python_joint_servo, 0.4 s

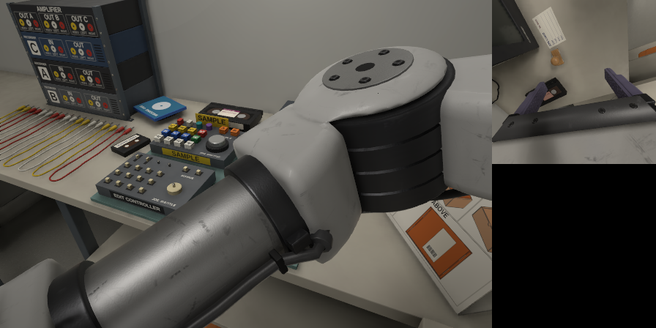R joints 19 104 77 88 76 103 70, 466 -486 224, 0 0 -100, 0 100 0, 110. Torso joints 584. Base. Camera 345 -177 470, 69 45 -57, 52 -85 -4
arm.servo_j([0.333, 1.817, 1.353, 1.537, 1.327, 1.791, 1.218])
arm.gripper.move(0.110)
torso.move(0.584)
base.move(0.000, 0.000, 0.000)

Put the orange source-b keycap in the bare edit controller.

arm.servo_j([0.336, 1.818, 1.353, 1.536, 1.326, 1.791, 1.216])
base.move(0.087, 0.030, 0.000)
